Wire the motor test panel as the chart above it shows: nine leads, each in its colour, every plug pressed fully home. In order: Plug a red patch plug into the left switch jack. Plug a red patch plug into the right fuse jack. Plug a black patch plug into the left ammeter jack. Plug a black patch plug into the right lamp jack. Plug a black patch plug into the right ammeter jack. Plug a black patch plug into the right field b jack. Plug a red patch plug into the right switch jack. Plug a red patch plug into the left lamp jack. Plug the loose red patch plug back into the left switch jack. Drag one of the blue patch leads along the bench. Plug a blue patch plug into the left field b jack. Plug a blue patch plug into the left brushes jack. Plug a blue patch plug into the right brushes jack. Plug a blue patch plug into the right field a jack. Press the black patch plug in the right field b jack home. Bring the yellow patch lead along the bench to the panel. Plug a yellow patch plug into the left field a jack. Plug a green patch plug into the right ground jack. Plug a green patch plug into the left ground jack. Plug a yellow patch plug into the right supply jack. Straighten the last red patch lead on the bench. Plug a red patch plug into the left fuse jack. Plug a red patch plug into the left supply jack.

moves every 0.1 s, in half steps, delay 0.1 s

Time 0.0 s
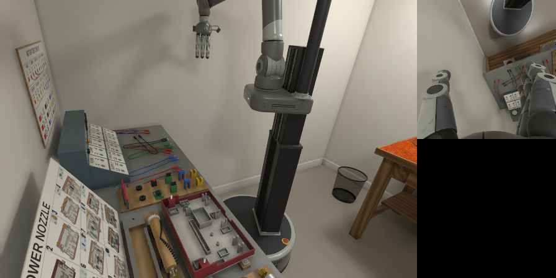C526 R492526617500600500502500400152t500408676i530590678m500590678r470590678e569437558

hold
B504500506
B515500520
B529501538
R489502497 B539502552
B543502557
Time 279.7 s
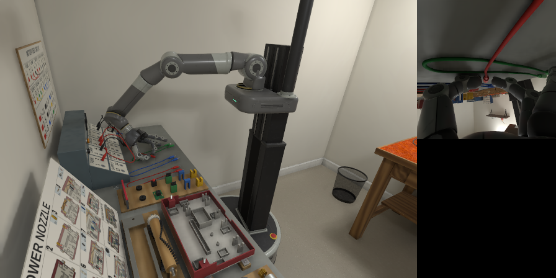C526 R434651505568572487534486593017t500479656i530625656m500520660r470624657e459534515

Rt500503501m500495500
Rm500495500
Rt500502501
Rt500503501m500495500
Rt500498501m500499500
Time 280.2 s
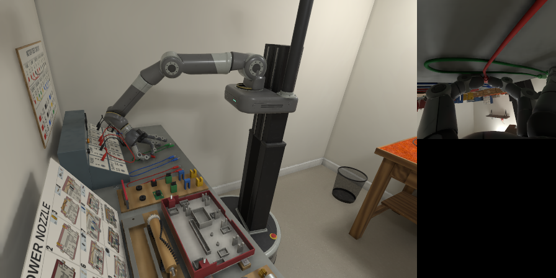C526 R434651505567573486534486593006t500483657i530625656m500512660r470624657e459534515

Rt500499500i500497503m500497498r500497503
Rt500501500i500493506m500496497r500494505
R502502504t500502500i500493506m500495497r500493506
R502494504i500492506m500496498r500492506
R502486504i500492506r500492506
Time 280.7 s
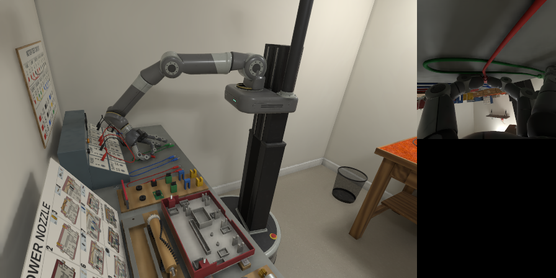C526 R434651505568573487534486593005t500483657i530620661m500511660r470620661e459533515

R503480501t500503499i500492506m500497499r500492506
R500476500t500502499i500492505m500498499r500493505
R500472500i500494504r500494504
R500478500i500497502r500498501
R500488500i500501500
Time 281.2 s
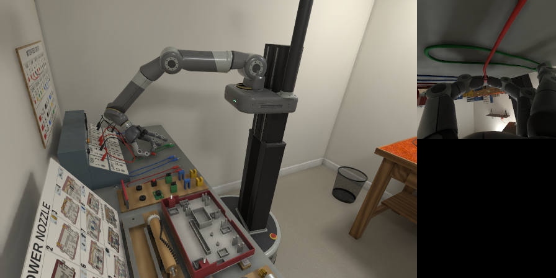C526 R434645506568572487534485593005t500483657i530609669m500511660r470609669e460528514

hold
hold
R500498500t500502499i500501499m500497498r500502499
R500496500t500504498m500493497r500500501
R500494500t500506497i500497501m500490495r500495503
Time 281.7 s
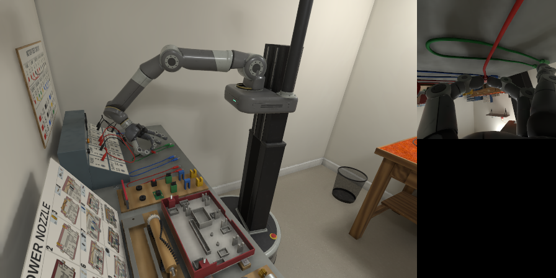C526 R434643505568572487534485593005t500483657i530610669m500511660r470610668e460527514

R500490500i500493504r500492505
R500480500t500507497i500492505r500494503
R497470499501502502500i500492505r500494503
R496456497497506513500i500492504r500494503
R495442494495508525500t500507496r500494503e519384506
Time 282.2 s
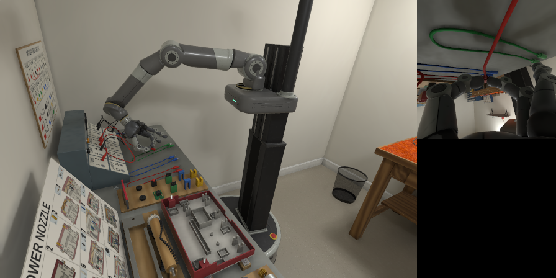C526 R434638505566574486535486593005t500483658i530601673m500511660r470601673e460522514

R491432491494510532500t500508496m500488494r500495502
R487430488493510535500t500509495i500497501m500486492
R485432483495510534500t500510494m500484491r500498501
R484432481496512536500t500509495i500498501m500486492r500498501
R484434481496512536500t500508495i500498501m500487493
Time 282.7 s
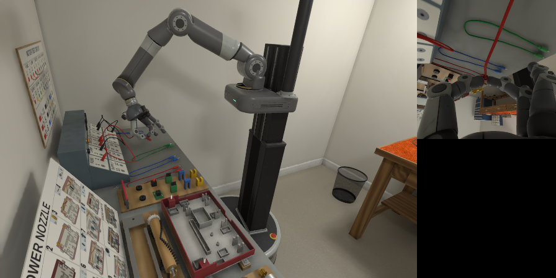C526 R430620501538589476545504589004t500483658i530595676m500511661r470595676e469489515

R484436481498510535500m500488493
R483440480498512535500t500507496i500499500m500490494
R481444476499512534500
R479448477501512533500i500501500
R479454477502514535500
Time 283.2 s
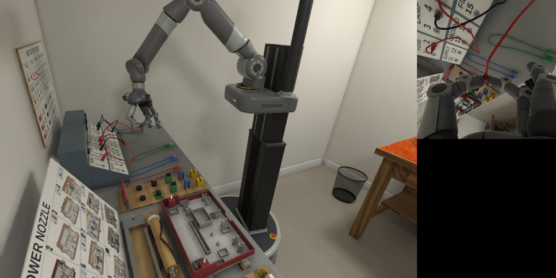C526 R424604496503596472551523583004t500484658i530593677m500511661r470594676e486465515

R480460474504514534500m500488493
R480464474506514533500
R479472472507514535500t500509495m500486492r500501500
R479478472508516534500t500510493m500484490
R480484474510516533500t500511493m500482489
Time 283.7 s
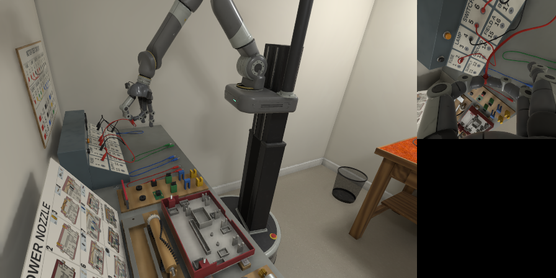C526 R417594489469592478552536577004t500484658i530595677m500511661r470595676e499454514

R479488472512516532500t500513492m500480487
R481496472512516532500t500514491m500478485
R481504472515516533500r500499500
R480510474516516532500t500515491m500477485e499526436
R481514472518514531500e497536423
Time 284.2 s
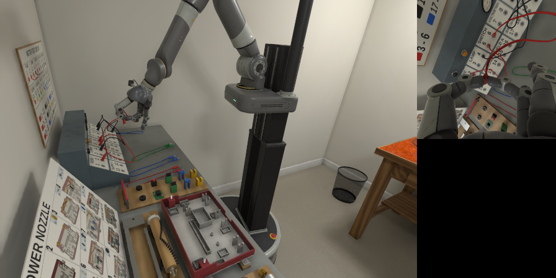C526 R411592482440580495551543574004t500484658i530595677m500511661r470594677e503453506

R483520471520514530500
R482524473522514529500
R479530472522514529500
R479536472524514528500
R479544472527514527500
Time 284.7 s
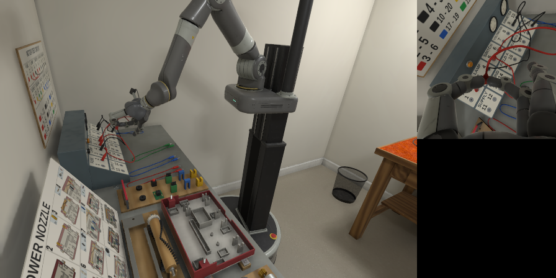C526 R405597475422560517549543576004t500484658i530595677m500511661r470594676e501466484

R481550472527512527500
R478556471528510524500
R476562472529510521500
R478564475523508515500
R479564477514506511500
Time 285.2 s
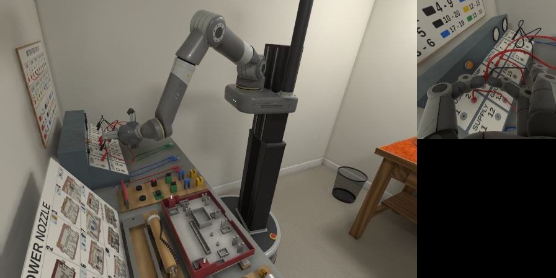C526 R399611468414535538549533581004t500484658i530595677m500511661r470594676e500495461

R480554483507502505500t500513491i500499500m500478486
R483542489t500510493i500498501m500484490r500498501
R490524494t500510494i500499500m500482489r500499500
Rt500511494m500480488
Rt500513493i500501499m500478486r500501500
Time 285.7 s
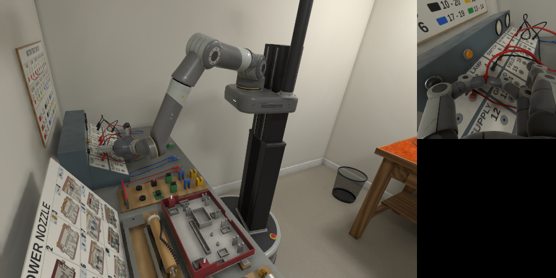C526 R395621465414530542550531581004t500484658i530593677m500511661r470593677e497513456

Rt500514492m500476484
Rt500515491m500475483r500501500
hold
hold
R494500505
R488498511
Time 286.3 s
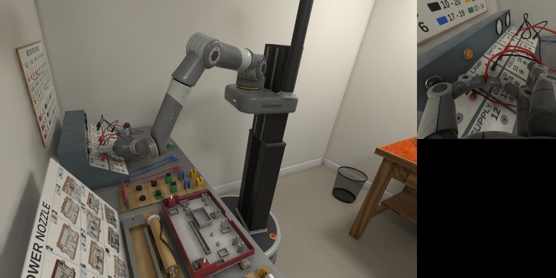C526 R395621465414530541550531581004t500484659i530594676m500511662r470594677e497513456

R484500513
R484504508
R490508503
R495508498t500513493i500499501m500480487r500499500
R496508497t500509495i500497501m500485491r500497501
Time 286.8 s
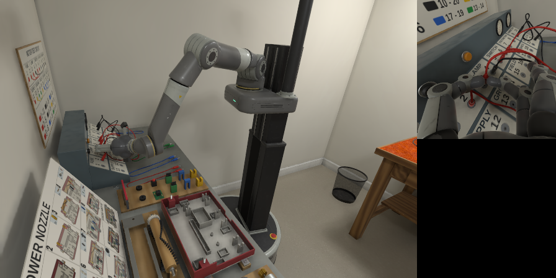C526 R392621467414530541550530581004t500484659i530594676m500511662r470594677e495514457

R495508498t500508495i500498501m500487492r500499500
R496508500t500509495i500499500m500485491
R497508499i500502499r500502499
Rt500510494m500483490
Rt500512493m500481488
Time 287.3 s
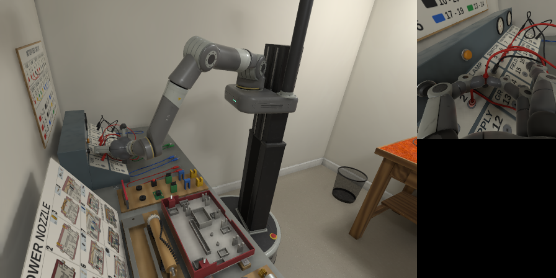C526 R391623467414530541550531581004t500484659i530592677m500511662r470593677e494516457

Rt500513492m500479486
Rt500515491i500501500m500477485
Rt500516490m500475483
R500504500t500519488m500471479r500501500
R500508500t500519487m500470477
R501510502
R501512502
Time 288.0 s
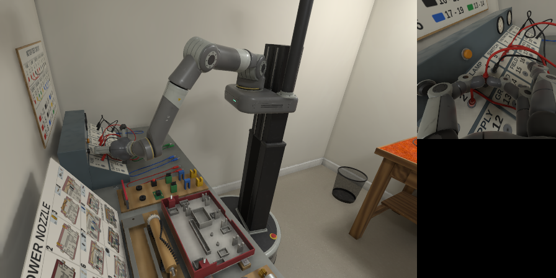C526 R391623467414530541550531581004t500484659i530595676m500511662r470595676e494517457

R500514500
R498516501
hold
R498510501
hold
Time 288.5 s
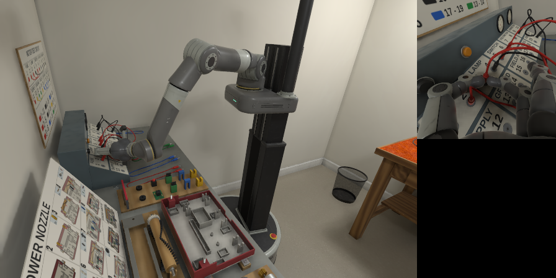C526 R391624467414530541549531581004t500484659i530595676m500511662r470595676e494518457

hold
R499506503t500512493m500480488
R502504504t500502499m500496498
Rt500499500m500501500
R499502503499500498500t500497500m500503500
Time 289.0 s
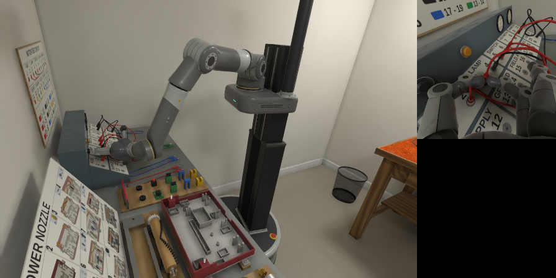C526 R391625467414530541550530581004t500484659i530595676m500511662r470595676e494517457

R497500504492496488500t500495500m500504500
R497496504483490480500t500493500i500506497m500508500r500506497
R498494505481488476500t500497499i500516491m500506498r500512494
R500492504481488476500i500520489r500524485e475430549
R498492505480488474500t500501499i500520488
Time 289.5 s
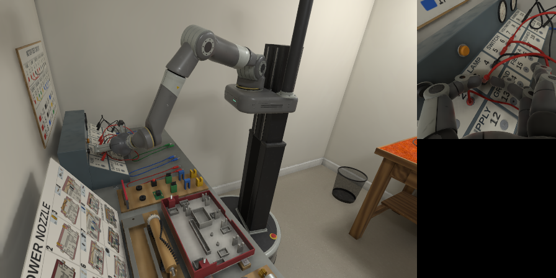C526 R391624467417547531549532581016t500478659i530604672m500518661r470603673e492507462

R498494505482488473500i500515489r500516488
R498494505482488473500i500510492r500509493
R498492505482488473500i500508493m500499500r500506495
R498492505480488474500i500506494
R498494505481488476500i500505495
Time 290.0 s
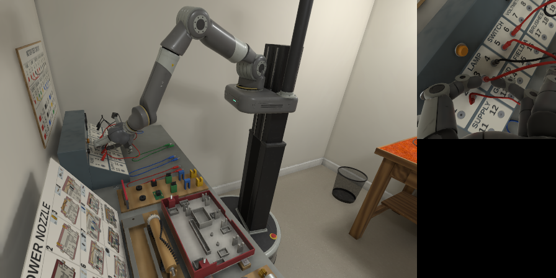C526 R391623468429569513548534581016t500479658i530623658m500519660r470624658e486491477

R499496503489492483500
hold
hold
hold
Ri500500501
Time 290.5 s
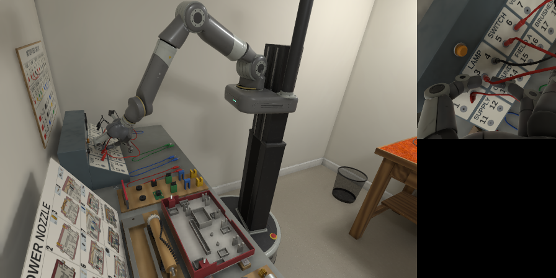C526 R391623468436576505547535581015t500479658i530627655m500518660r470624657e483486485

hold
Ri500499501
R499500503i500498502
hold
hold
